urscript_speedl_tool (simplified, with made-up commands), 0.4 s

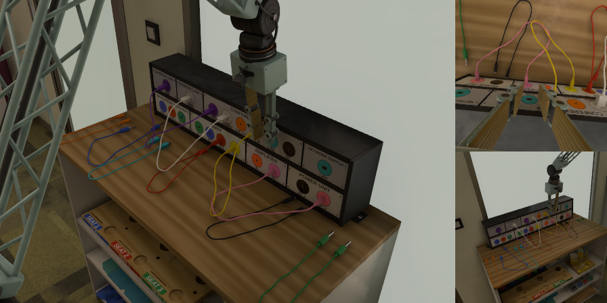R 93 630 1025, 10 99 9, -65 0 76, 36. Base. Camera 817, 0 56 83, 100 0 0

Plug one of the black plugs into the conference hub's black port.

speedl(in_tool([0.021, -0.146, 0.163, 0.02, -0.14, 0.11]), a=5)
rq_move(203)
set_base([0.000, 0.000, 0.000])
